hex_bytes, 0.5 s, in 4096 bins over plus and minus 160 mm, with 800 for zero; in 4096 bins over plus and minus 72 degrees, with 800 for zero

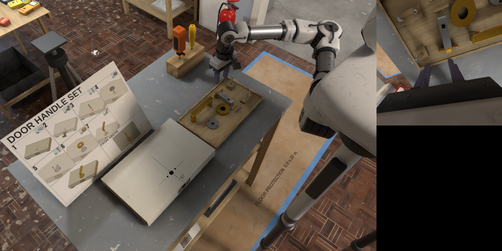R 139 847 871, 0 100 1, -74 0 -67, 42. Base. Camera 926, 0 81 59, 100 0 0

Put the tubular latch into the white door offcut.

8368EA8A1800800800BE2800800800
